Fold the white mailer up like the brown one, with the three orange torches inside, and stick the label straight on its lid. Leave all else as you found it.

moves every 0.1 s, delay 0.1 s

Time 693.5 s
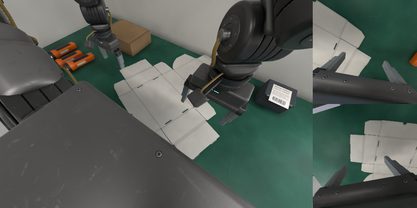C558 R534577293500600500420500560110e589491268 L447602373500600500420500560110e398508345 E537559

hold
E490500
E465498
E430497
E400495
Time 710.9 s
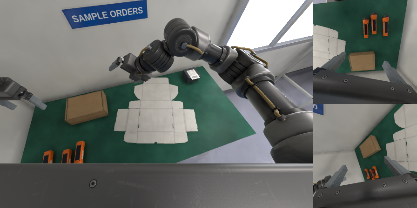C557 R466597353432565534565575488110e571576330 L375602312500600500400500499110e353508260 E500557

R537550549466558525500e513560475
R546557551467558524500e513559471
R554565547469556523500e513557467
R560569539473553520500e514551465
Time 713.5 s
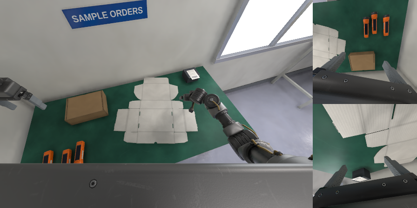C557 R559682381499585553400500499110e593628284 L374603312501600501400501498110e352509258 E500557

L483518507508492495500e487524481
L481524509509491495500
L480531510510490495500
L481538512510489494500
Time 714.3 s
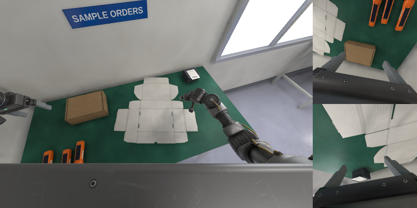C557 R559682382499585553400500499110e594628285 L361626320511596525405517475110e342539246 E500557

L519571529508493496500e506576511
L531576532506494496500e513578520
L541568536505497498500e519567529
L553565539504500500500e526564537
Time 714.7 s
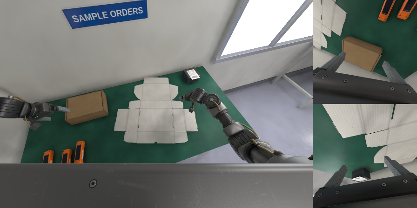C557 R559682382500585553400500499110e594628285 L369656332515592536410527467110e346574252 E500557

L561557542503502502500e532557544
L568549544503504503500e537550549
L571539545504506505500e541541552
L571530544504508507500e543532553
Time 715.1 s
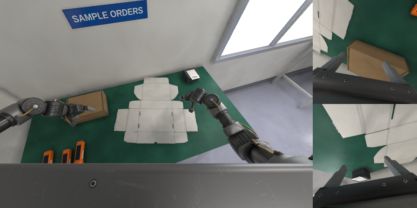C557 R559682381500585553400500499110e594628285 L389675346514591539408527470110e356590266 E500557

L569521543505509509500e545523553
L565512542506510510500e545515551
L559505538506510510500e543508546
L555502535506510509500e541504541
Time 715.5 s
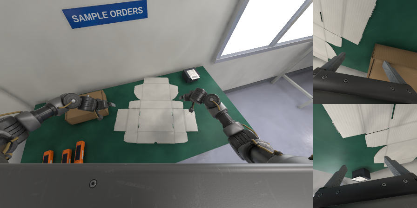C557 R559682382500585553400500499110e594628285 L418685365508590544402516485110e377601291 E500557

L545497532506508509500e536499535
L537493527506507508500e530497529
L528492521505505507500e524496522
L521493515505504505500e518496516
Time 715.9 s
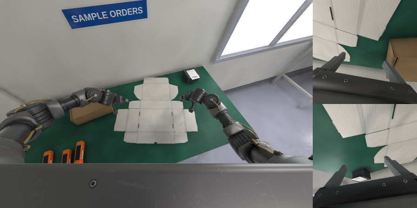C557 R559682381499585553400500499110e593628284 L435683377502587550400504496110e389600303 E500557

L514494511503503503500
hold
L502499502501500501500
hold
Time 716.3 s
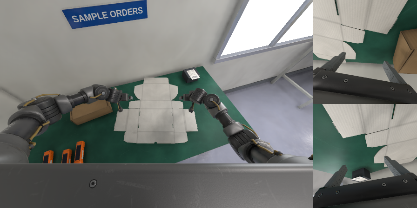C557 R559682381499585553400500499110e593628285 L439682381500585553400500500110e392599306 E500557

L500500499500500500500
hold
R500501500500500500460 L500501500500500500460
R500506500500500500460 L500506500500500500460
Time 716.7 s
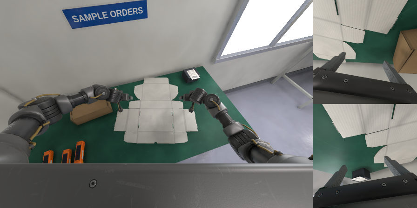C557 R559682381499585553400500499110e594628285 L439682381500585553400500500110e392599306 E500557

R500512500500500500460 L500512499500500500460
R500519500500500500460 L500519499500500500460
R499523500500500500460 L501523500500500500460
R499526500500500500460 L501526500500500500460
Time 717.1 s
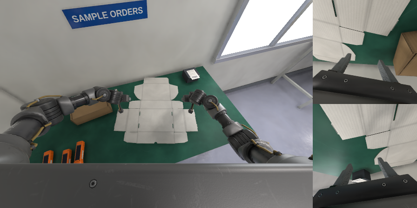C557 R559687382499585553400500499060e593628285 L439687381500585553400500500065e395602305 E500557

R499526500500500500460 L500527499500500500460
R500526500500501500461 L500526499500500500460
R499526499 L501526499500500500472e514509500
R498525499 L501525499
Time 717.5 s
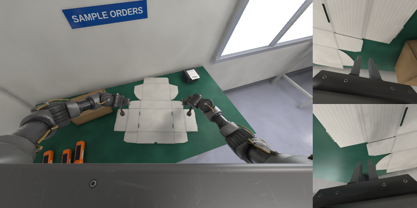C557 R559696382500585553400500500010e591628286 L440696381500585553400500500014e399606304 E500557

R499523500 L501523500
R500518501 L500519500
R500514500 L500514500
R500509500 L500509499
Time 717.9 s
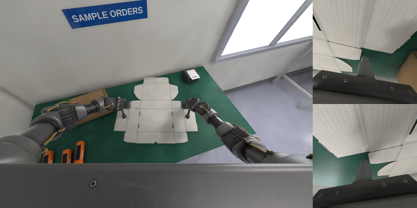C557 R558706382500585553400500500000e586628287 L440706381500585553400500499000e405610304 E500557

R500507499 L500507499
hold
R500502499
hold
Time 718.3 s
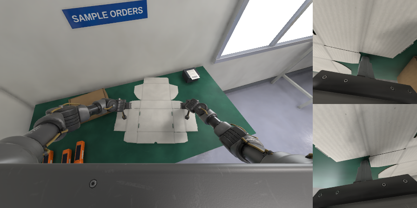C557 R558708382500585553400500500000e585628288 L440708381500585553400500499000e407611304 E500557

hold
R494501500500499500500 L506501500
R490500500 L511500499
R489498500 L512497499500500499500
R495494501 L506494500
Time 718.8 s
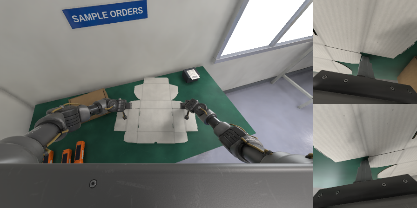C557 R557708382500585553400500500000e584628288 L441708381499585553400499499000e408611304 E500557

R494488501 L507488501
R493483500 L508483500
R490480500 L510479500
R489479500 L512478500e492490505
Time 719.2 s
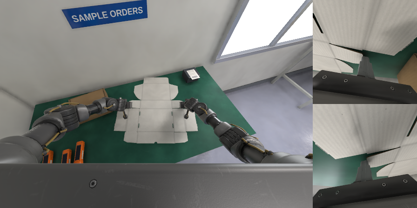C557 R556703382501585553400501500000e586628287 L442703380499585553400499499000e404609304 E500557

R487479500 L514479500
R488483500 L513483500
R497499500 L504499501
R507517500 L494517501
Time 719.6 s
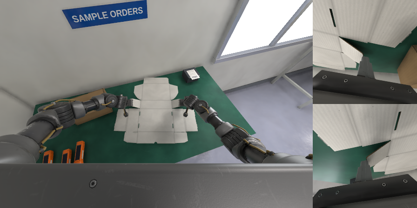C557 R553697382501585553400501500000e587629286 L445697380499585553400499499000e402606306 E500557

R513529500 L488529500
R512530501 L489530500
R508520501 L492520500
hold
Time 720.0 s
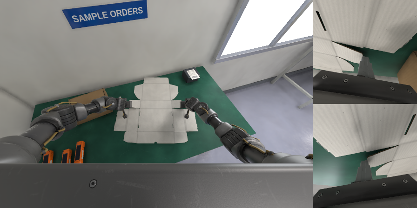C557 R558706381500585553400500499000e585628287 L441706380500585553400500499000e406610303 E500557

hold
hold
hold
R497499500 L504499500
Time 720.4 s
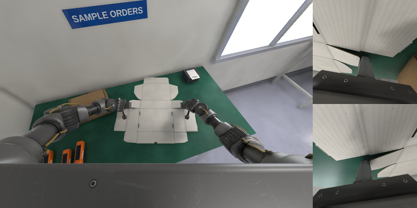C557 R558707382499585553400500499000e585628287 L440707380500585553400501499000e406610304 E500557

R493497500500500501500 L507497500500500498500
R490488500500500508500 L510488500500500492500
R490480500500500515500 L510480500500500485500e478492497
R486474500500500520500e512501492 L514474500500500480500e475491495
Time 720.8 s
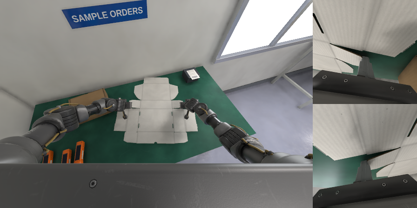C557 R556704381495585553400494500000e587629285 L442704380505585553400506499000e402609303 E500557

R483475499500500521500 L518475500500501479500e478493494
R479478499500500521500 L521478500500501479500
R476480500500500520500 L524479500500500480500
R467480501501500514500 L533480500500500486500
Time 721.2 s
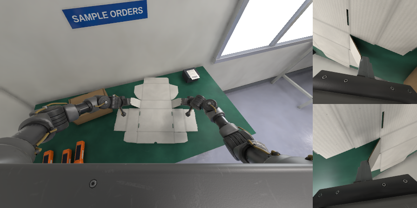C557 R549695381472580553406467500000e589630284 L449695380528580553406534500000e395607300 E500557

R458482501501500507500 L541483500500500493500
R450492500 L550492500
R449505500500500501500 L550504500e534509510
R453520500 L547519500e542512508
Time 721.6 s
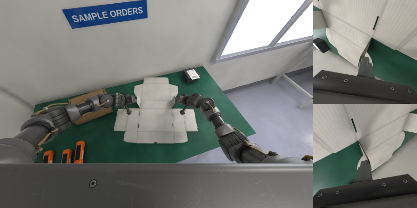C557 R535689382464577553409458500000e583631284 L463689381536577553409543500000e399609302 E500557

R458530500 L542530500500500500500e546515505
R469534500 L531535499e544515501
R480531500 L521531499
R490520500 L510520500
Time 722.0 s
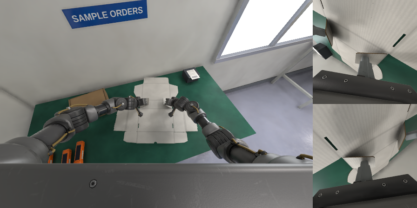C557 R518701381464577553409458500000e568630288 L480700381536577553410543500000e419615304 E500557

hold
R499501500 L500502500
R500501499
hold
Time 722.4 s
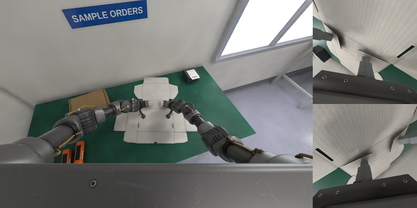C557 R516704381464577553409458500000e566630289 L482704381536577553410543500000e422616304 E500557

R502498499 L498498499
R512482500 L488482499
R525466500 L475466500
R538461500 L461460501
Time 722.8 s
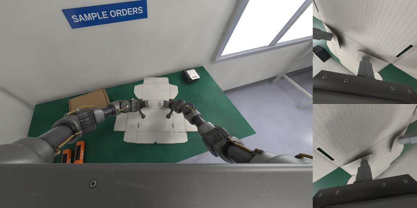C557 R517702381464577553409458500000e568630287 L481702380536577553410543500000e419615303 E500557

R546468499e539500492 L453468500e449481497
R553482498499499499500 L447483499e455483494
R557494495498499498500 L444494496499500502500
R555504484496499493500 L446505484496501508500
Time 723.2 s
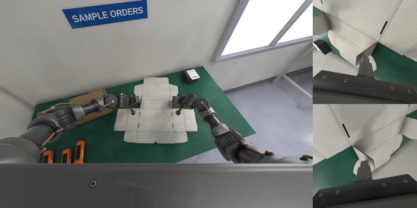C557 R534690381465577553409459500000e582631284 L464690381536577553409542499000e400609302 E500557

R552507472494498487500 L448507473494502513500
R550508464493498483500 L449509465493503517500
R549510462493498483500 L450510462493502517500e474488490
R547515462495498484500 L453515462495502516500e477491488
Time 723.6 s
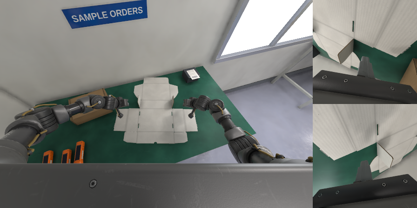C557 R557692371478586546403475500000e597630276 L441692370523586546403526499000e385603296 E500557

R545520462497499485500 L455519463497501515500
R543523463498500485500 L458523463498501515500
R538521465499500487500 L462522465499500513500
R526515476500500491500 L474515476500500509500
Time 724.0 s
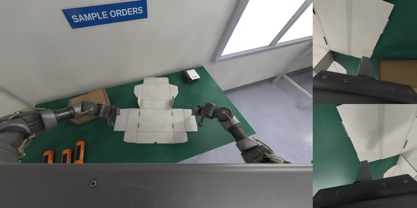C557 R573699358493590542400492500000e605630268 L426699357507590542400508500000e379602291 E500557

R511507489 L488507490
hold
hold
L501500500
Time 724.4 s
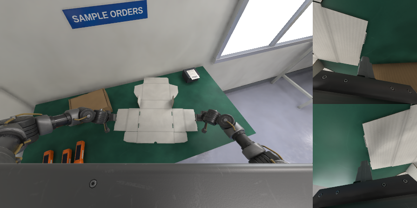C557 R579703352500590543400500500000e610630263 L419703351500591542400500500000e376603288 E500557

hold
R500500499 L500500499
R499508500 L500508500
R498516501 L501516501
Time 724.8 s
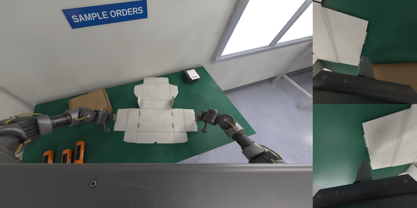C557 R579703352500590543400500500000e609630263 L419703351500591542400500500000e377604288 E500557

R497517501 L502517501
R497511501 L502511502
R494505500 L506505500
R491501500 L509501499
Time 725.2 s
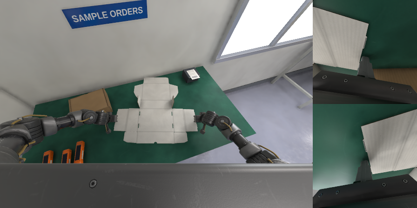C557 R578708352500591542400500500000e607631264 L420708351500591542400500500000e380607288 E500557

R491498500 L508498500e503499505
R494494500 L505494501
R494488500 L506488501
R493483500 L508483500
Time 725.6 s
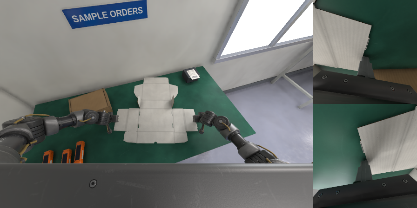C557 R577707352501591542400501500000e607631263 L421707351499591542400499499000e379605289 E500557

R489477500e502499501 L512476500
R484473500 L516472500
R478471500 L522470501
R473472500 L527471501
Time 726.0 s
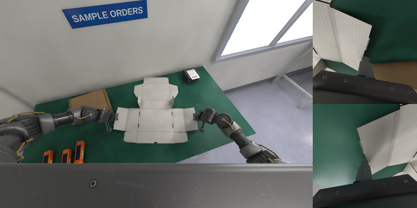C557 R574698352502591542400502500000e607631264 L424698351499591542400499499000e377602290 E500557

R467476500 L533475501
R463483501 L537482501e516501515
R460492501 L540491501
R464499501 L537498501
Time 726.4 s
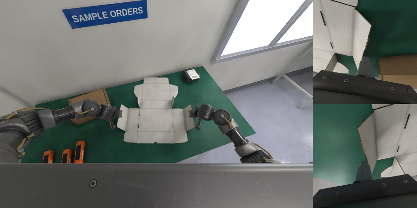C557 R565689352501591543400501500000e602633265 L433689351499591542400500499000e380602294 E500557

R492500501 L510500501
R524495501e509498495 L477497501
R545492500e518495491 L453492501
R545492495e519495490 L454492496
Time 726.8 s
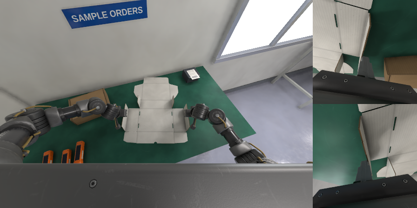C557 R563688352500591542400500500000e601633264 L435688351500591542400500500000e378600292 E500557

R529496479e516498478 L471495479
R509501460e513502464 L492500460
R492504447e511502455 L508503446
R486505442e515499454 L514506442
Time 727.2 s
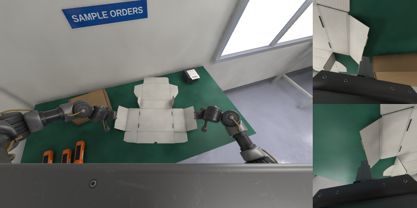C557 R572686345500591542400500499000e606633257 L426686344500591542400501500000e371598287 E500557

R480512447e519493462 L518513446
R477523456e521490477 L522523455
R475538472e512493496 L525536473
R476545487e499500509 L526544488
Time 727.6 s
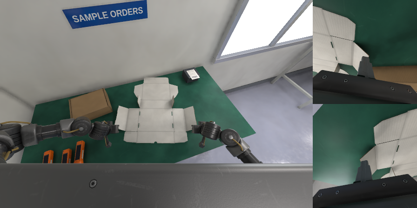C557 R564693324500591542400500500000e614631243 L434693322500591542400500500000e372606279 E500557

R484532498e493503511 L518532498
R493514501
L501501500
hold
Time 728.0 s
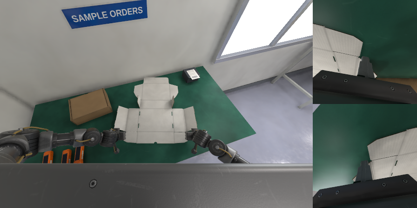C557 R559703321500591542400500500000e612631245 L440703320500591542400500500000e377611278 E500557

hold
R499507501 L501507501
R498514501 L502514502
R497516500 L502516501
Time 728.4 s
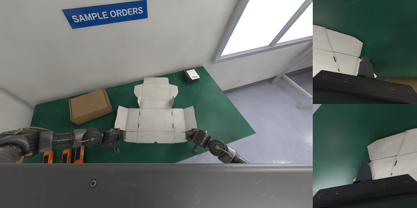C557 R559704321500590543400500500000e612632246 L440704321500591542400501500000e377611279 E500557

R497510500 L503511500
R494505499 L506505499
R491501500 L509501499e506503505
R492498500 L508497500
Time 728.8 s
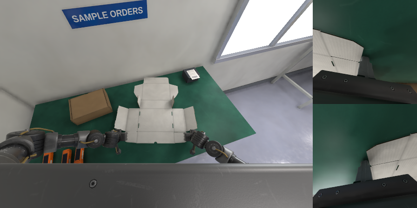C557 R558708321500590543400500500000e610633246 L441708321500591542400500500000e380614279 E500557

R493495501 L505493501
R493488501 L506488501
R492483501 L507483500
R490479501 L509480500
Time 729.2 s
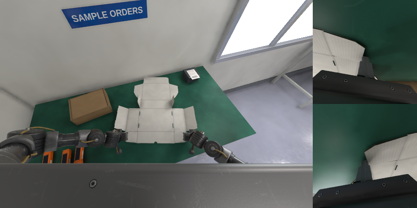C557 R557705321502591542400502500000e610633246 L442705320499591542400499499000e380613280 E500557

R488479501 L511478500
R486479501 L513479501
R487483501 L512483501
R496499500 L503499501e500498503
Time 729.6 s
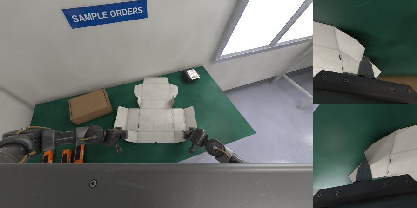C557 R555698321502591542400502500000e609633246 L444698320499591542400499499000e379612280 E500557

R506517500 L493516501e498496502
R512529500 L487528501
R512529501 L488529501
R508519500 L492519500
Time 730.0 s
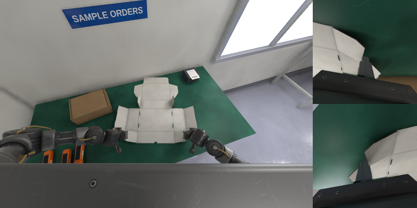C557 R556702321501591542400501500000e610633246 L442702321500591542400500500000e379612280 E500557

R504508500
hold
hold
L500500500
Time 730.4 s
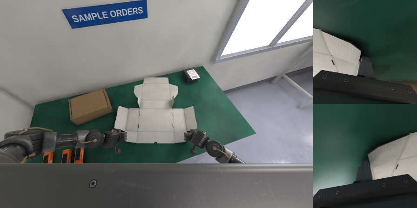C557 R558707321500591543400500500000e610633245 L440707320500591542400501500000e379613279 E500557

R498500500 L502499500
R495501500 L506498500
R492495501500500504500e500500499 L509492500500500495500
R491484501500500511500 L510484500500500488500
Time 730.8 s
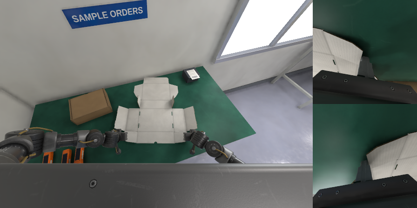C557 R557707321499591542400499500000e609633245 L442706320502591542400502500000e379613279 E500557

R488475501500500518500 L512477500500500482500
R484473500500500521500 L516474500500500479500
R481475500500499522500 L519476500499500478500
R479478500500499521500 L521478500499500479500e487490494
